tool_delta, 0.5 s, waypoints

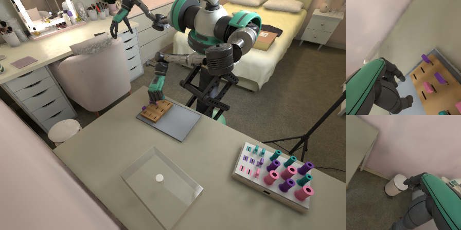R -316 413 1091, 0 100 0, -78 0 -63, 96, tips 15 -12 123, 21 106 124, 4 106 125, -13 107 122, -28 104 102. L -89 610 685, 21 97 -14, 56 0 83, 21, tips 15 -22 124, 15 -72 125, 6 -44 74, -10 -40 66, -22 -39 59. Base. Camera 719, -1 73 69, 100 2 0

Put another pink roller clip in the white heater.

R500500500500500500500 L534508508500500500499t500500500i500501500m500500500r500500500l500500500
